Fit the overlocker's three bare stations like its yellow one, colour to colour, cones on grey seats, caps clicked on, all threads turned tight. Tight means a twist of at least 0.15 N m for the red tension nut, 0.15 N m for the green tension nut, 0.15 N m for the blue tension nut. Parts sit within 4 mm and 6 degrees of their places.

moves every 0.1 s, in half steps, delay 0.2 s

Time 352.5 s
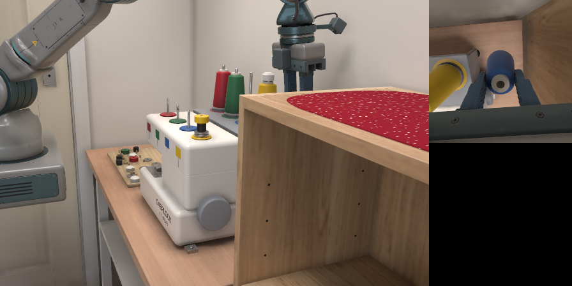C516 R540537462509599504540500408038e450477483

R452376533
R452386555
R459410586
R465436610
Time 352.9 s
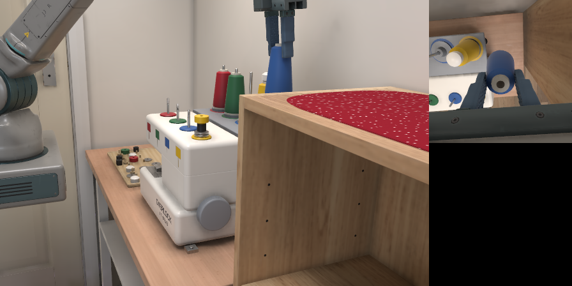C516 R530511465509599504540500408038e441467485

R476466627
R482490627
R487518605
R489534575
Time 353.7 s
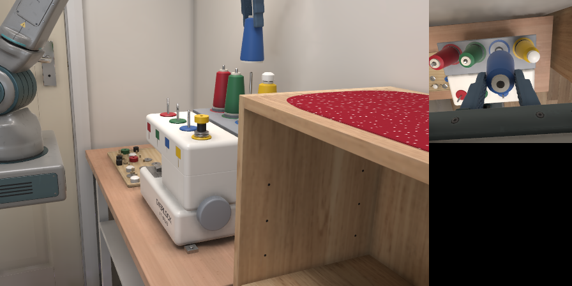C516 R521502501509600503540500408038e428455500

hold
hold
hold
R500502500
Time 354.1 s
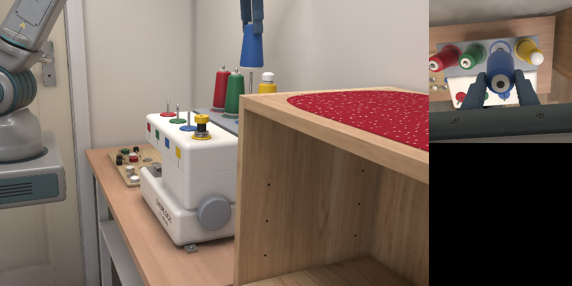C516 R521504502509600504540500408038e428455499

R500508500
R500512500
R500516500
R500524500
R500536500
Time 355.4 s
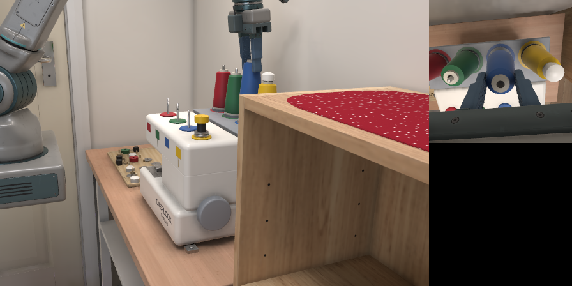C516 R521528502509600504540500408038e429456499

hold
R500504500
hold
hold
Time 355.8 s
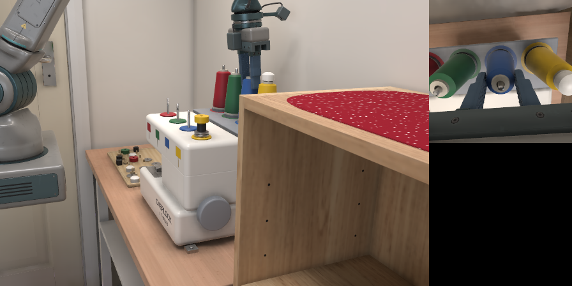C516 R521534502509600504540500408038e430456499

R500500500500500500513
hold
hold
hold
R500492500
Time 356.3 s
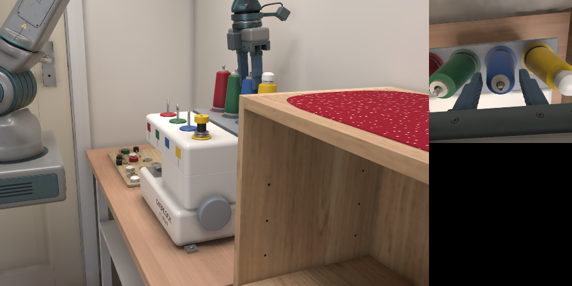C516 R521534502509600504540500408051e430456499

R500478500
R494456504
R479434513
R454436531500498500486
R422458553500492500500
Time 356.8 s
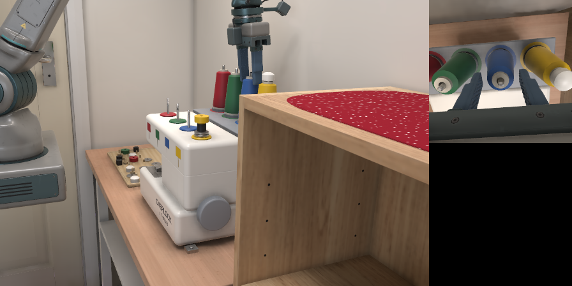C516 R520529502509600504540500408051e427455500

R399490572500486502500
R391512579500484504500
R395526582500484504500
R401538584500482504500
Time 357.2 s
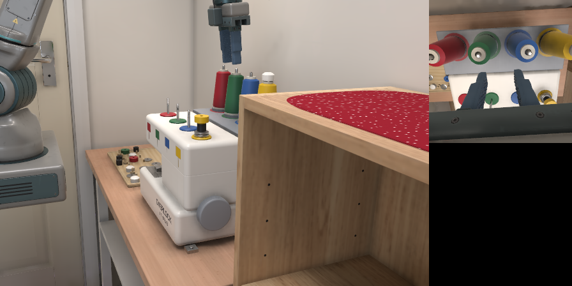C516 R504522513508600504546500411037e411447503

R406548588498482502500
R414558589498482504500
R420566589500484504500
R428572590500484504500
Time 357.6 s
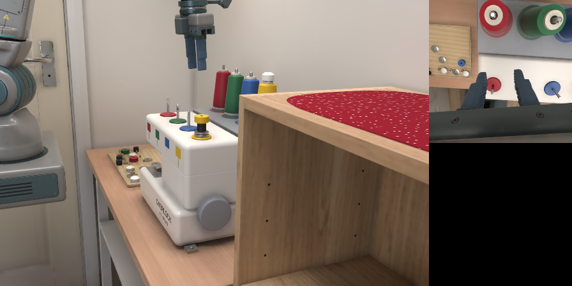C516 R487529528507600504555500416037e401444506

R432576590500484502500
R434580590498482502500
R436580590498482502500
R436580590498484502500
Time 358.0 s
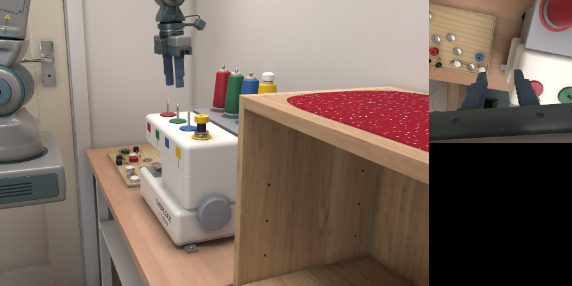C516 R472543545504600503564500423037e399444509

R436580590500484502500
R434580590500484502500
R436580590500482502500
R436580590498482502500
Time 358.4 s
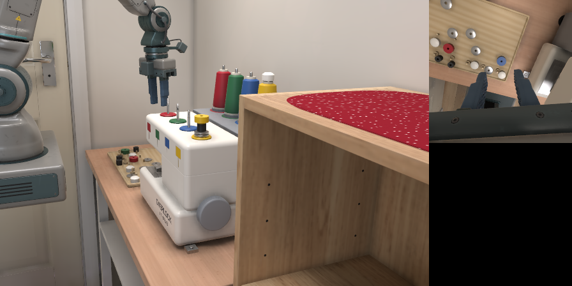C516 R459559563503600502572499431037e405446516

R436580590498484502500
R436580590500484502500
R438582586500484502500
R441584578500484502500
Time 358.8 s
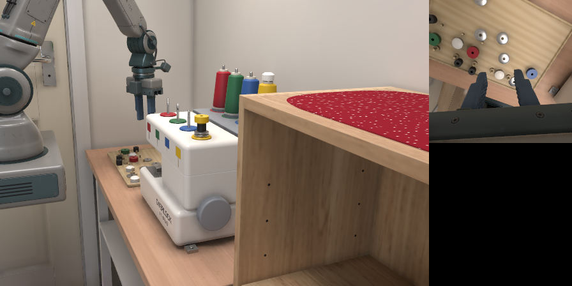C516 R444577583501600501581499441037e416454533

R452582565498488502500
R467578546
R482564527
R493544510
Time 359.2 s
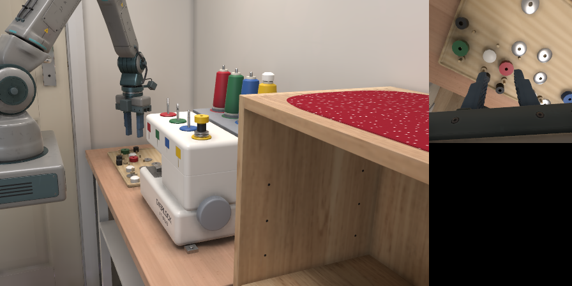C516 R434592596500600500586500449037e419462546

R498524502
hold
hold
hold
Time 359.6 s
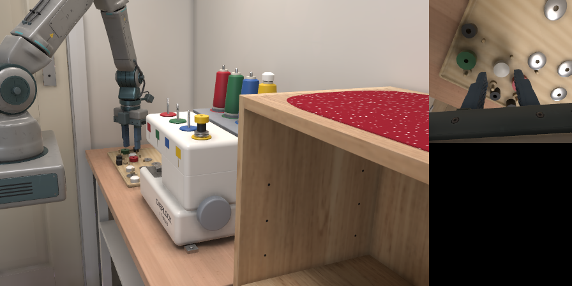C516 R432602600500600499586500449037e421469555

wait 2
R502506498
R502514498
R502526498
R500530500
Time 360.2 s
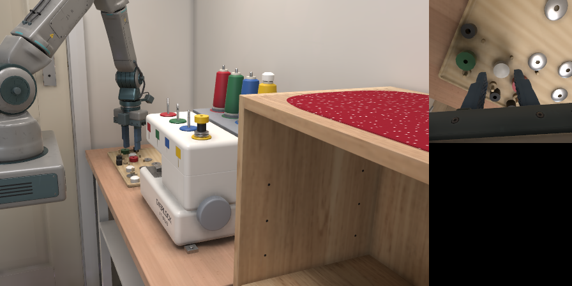C516 R432602600500600500586500449037e422469555

R500526500
R500518500
R500508500
hold
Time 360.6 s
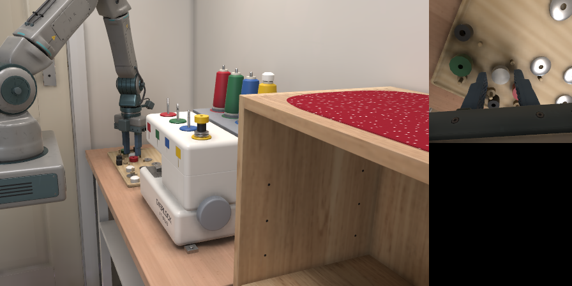C516 R432608600500600499586500449037e423472558

hold
R500500500500500500463
hold
hold
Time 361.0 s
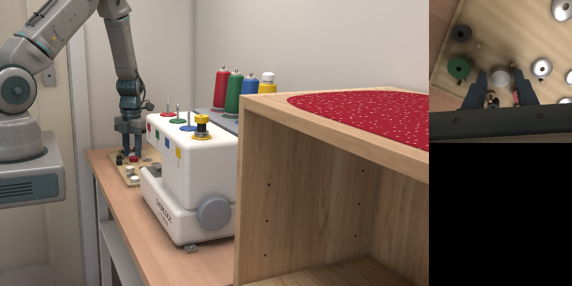C516 R432608600500600500586500449037e423473558

hold
R500498500
R500484500
R502464498
R515434485
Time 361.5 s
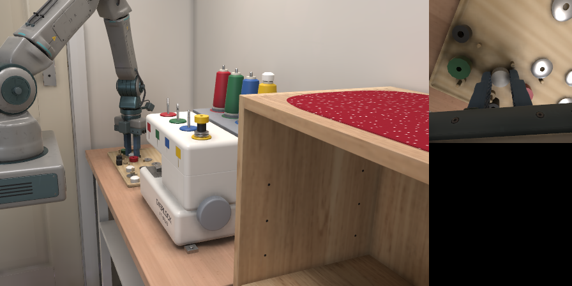C516 R432608600500600499586500449025e422472558

R534412470500504500500
R557402452502508500500e502442408
R572404438500510500500e502448402
R581406429500510500500
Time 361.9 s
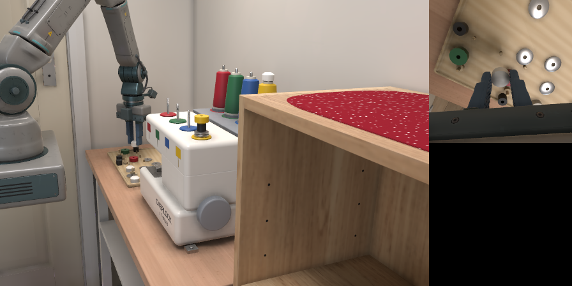C516 R436594596500600500585500448025e421465550

R581404429498510500500
R581404429500512500500
R580406431500512500500
R581406429500512500500
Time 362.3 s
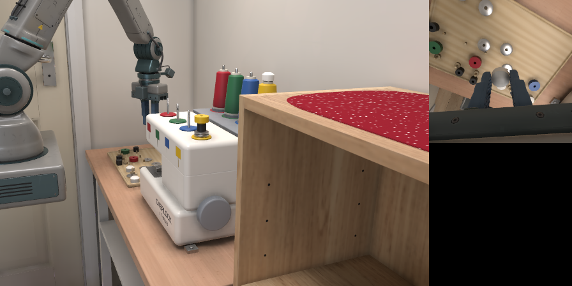C516 R454573581500600500581500441025e419454527

R580406431498510500500
R580406431498510500500
R581406429498510500500
R581406429500512500500
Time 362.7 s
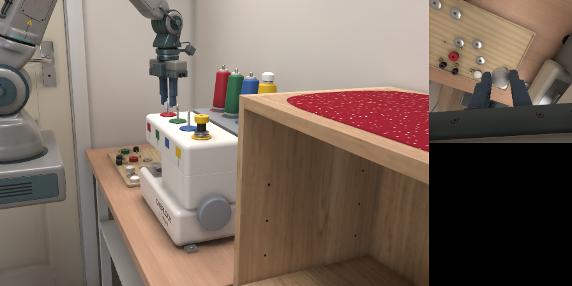C516 R470554567500600500576500435025e414449517

R581404429500512500500
R581406431500512500500
R581406431498510500500
R581410429498510500500
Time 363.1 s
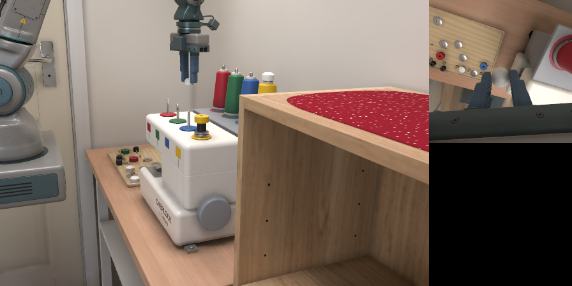C516 R484537555500600500571500430025e413449513

R579418431500510500500
R570448438500508500500
R555480451500506500500
R534510474
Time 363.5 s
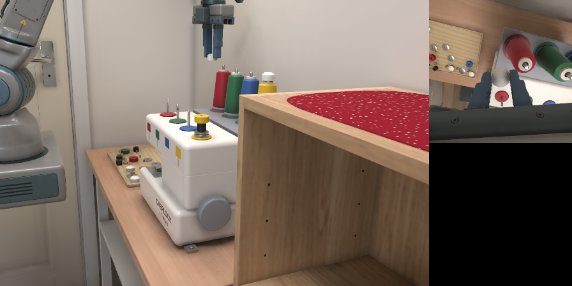C516 R500520541500600500566500425025e418450510

R513520489
R500516500
hold
R500502500
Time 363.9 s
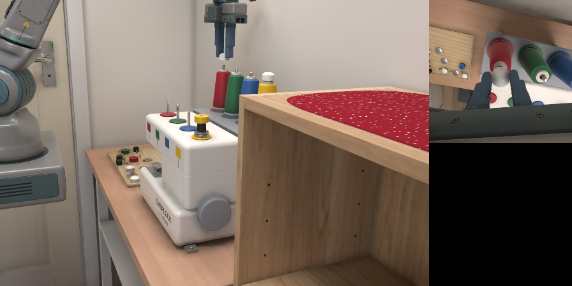C516 R506521536500600500565500424025e423453508

hold
hold
R500506500
R500512500
R500516500
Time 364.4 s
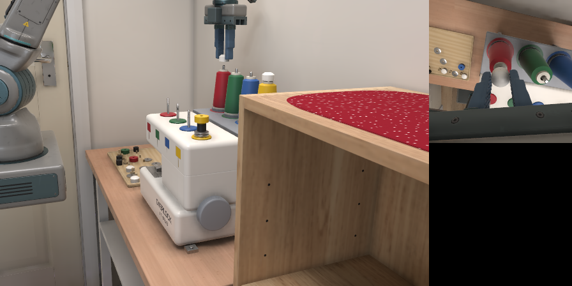C516 R506522536500600500565500424025e423453508

R500516500
R500516500
R500518500
R500514500
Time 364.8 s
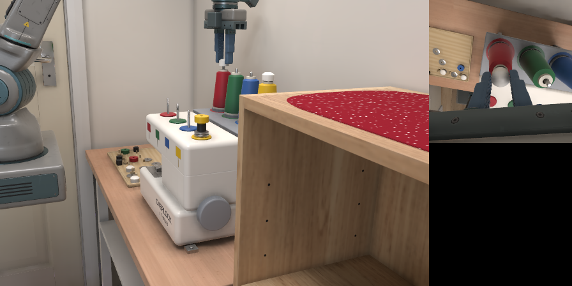C516 R506525536500600500565500424025e423453508

hold
hold
R500506500500500500511
hold
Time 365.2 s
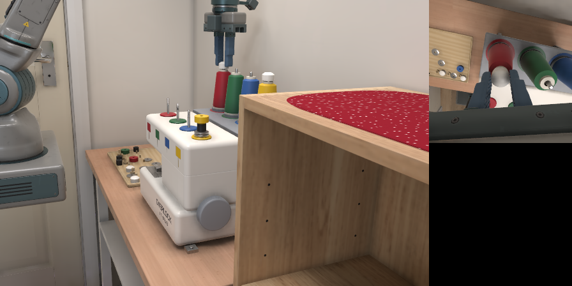C516 R506526536500600500565500424025e424453508

hold
hold
R500490500
R500474500
R500468500
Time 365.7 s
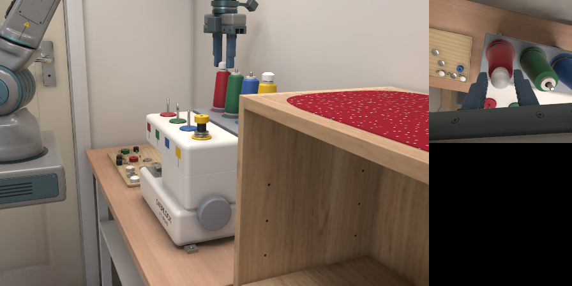C516 R506527536500600500565500424036e424453508

R500478500
hold
hold
hold
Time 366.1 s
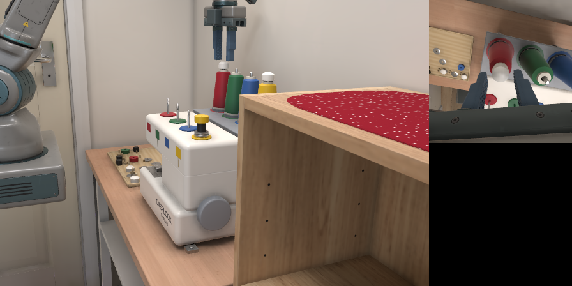C516 R506522536500600500565500424036e423453508

R500500500500500500464
hold
hold
hold
R500504500
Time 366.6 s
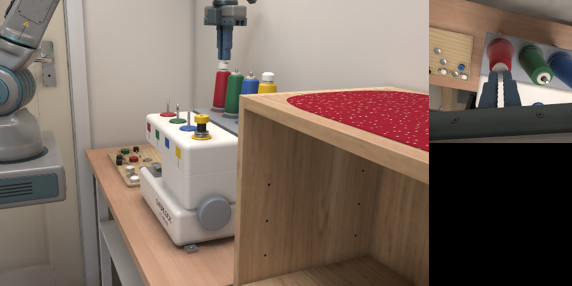C516 R506522536500600500565500424000e423453508

R500510500
R500518500
R500522500
R500526500
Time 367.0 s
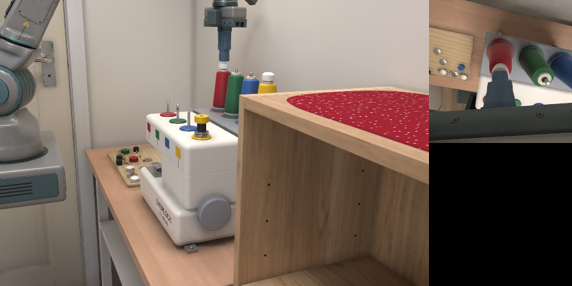C516 R506524536500600500565500424000e423453508

R500532500
R500534500
hold
R500528500
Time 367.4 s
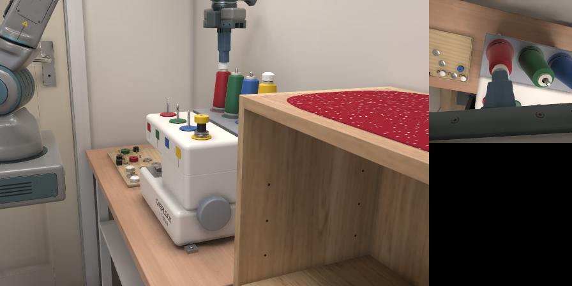C516 R506524536501600500565499424000e423452508

R500520500
R500510500
R500500500
R500496500500500502536
hold
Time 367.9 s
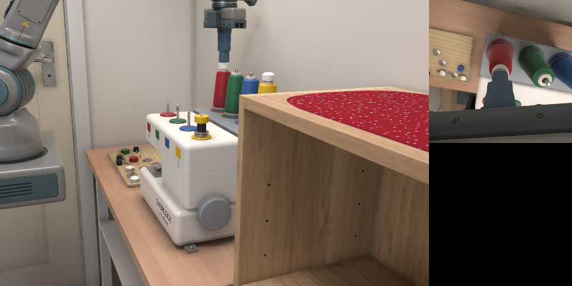C516 R506524536500600500565500424000e423453508

R500496498
hold
R500506500
R500520500
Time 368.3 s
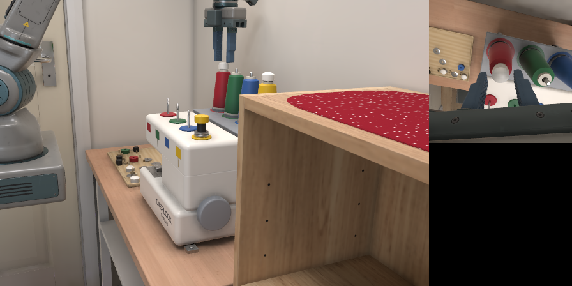C516 R506523536500600500565500424036e423453508

R500524500
hold
R500504500
hold
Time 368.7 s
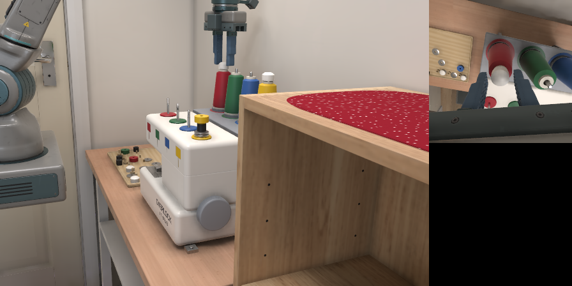C516 R506526536500600500565500424036e424453508

R500500500500500500464
hold
hold
hold
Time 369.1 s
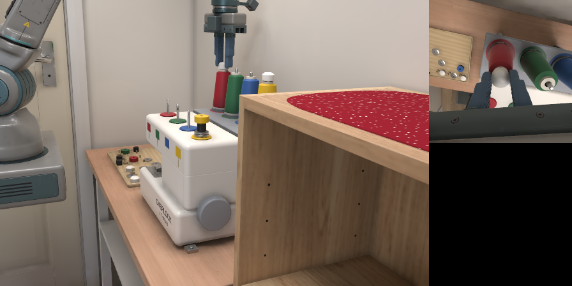C516 R506527536500600500565500424025e424453508

hold
R500498500
R500496500
hold
hold
R500496500500500500511
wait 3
R500494500
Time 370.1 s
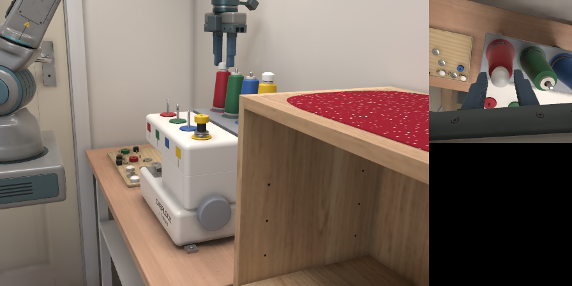C516 R506526536500600500565500424036e424453508

R500478500
R480466501500498500500
R447464507500494500500
R411484512500490498500
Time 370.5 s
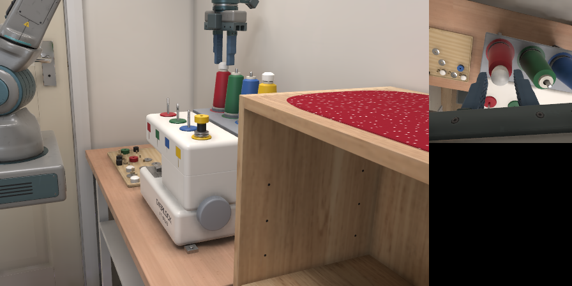C516 R506524536500600500565500424036e423453508

R389516517500484500500
R383550517500478500500
R387570515500476502500
R395584513500476500500
